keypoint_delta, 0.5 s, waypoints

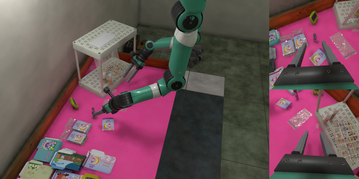R -33 1062 1318, -57 77 -30, -46 0 89, 42. L -167 1063 1048, -58 71 41, 58 0 81, 56. Base. Camera 1162, 1 66 75, 100 -1 0

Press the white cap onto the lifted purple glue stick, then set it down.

R500525500 L500524500 B500500500
